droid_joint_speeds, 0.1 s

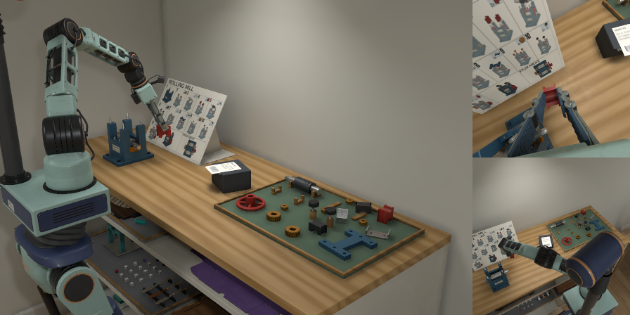R joints -66 46 -38 82 8 44 51, 564 357 171, 40 -11 -91, -26 -97 0, 29. Torso joints 422. Base. Camera -519 -1437 830, 59 72 -36, 77 -63 -1

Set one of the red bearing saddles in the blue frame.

[-0.14, -0.08, 0.03, -0.51, -0.09, 0.54, 0.02, 0.87, 0.000, 0.000, 0.000, 0.00]
